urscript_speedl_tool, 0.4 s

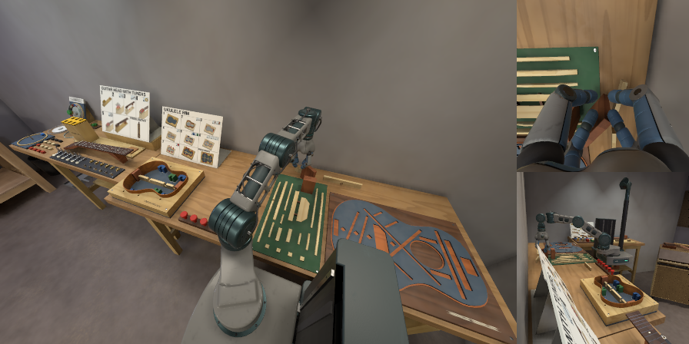R 220 591 698, -2 100 -1, 91 2 40, 32, tips 0 -26 157, 26 0 157, 0 25 157, -25 0 157. Base. Head -69 43. Camera 694, 0 68 73, 100 0 0

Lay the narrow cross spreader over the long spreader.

speedl(in_tool([0.018, 0.110, 0.030, -0.02, -0.02, 0.40]), a=5)
rq_move(203)
set_thumb([0.000, 0.000, 0.000])
set_index([0.000, 0.000, 0.000])
set_middle([0.000, 0.000, 0.000])
set_ring([0.000, 0.000, 0.000])
set_base([0.000, 0.000, 0.000])
set_head([0.00, 0.00])
